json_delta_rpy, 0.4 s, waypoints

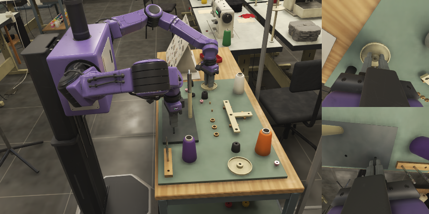R 370 -100 882, -1 0 -100, 23 -97 0, 7. L 589 285 831, 0 0 -100, 48 -88 0, 23. Base. Camera 343 -995 1589, -2 82 -57, 100 -3 -8

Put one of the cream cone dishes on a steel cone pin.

{"right": {"position": {"x": -0.3, "y": 0.1, "z": -13.5}, "rotation": {"roll": 0.1, "pitch": -0.1, "yaw": 0.0}, "grip": 0.00}, "left": {"position": {"x": -0.2, "y": -0.5, "z": -0.1}, "rotation": {"roll": 0.0, "pitch": -0.1, "yaw": -0.1}, "grip": 0.00}, "base": {"forward": -0.1, "left": 0.0, "turn_left": 0.0}}
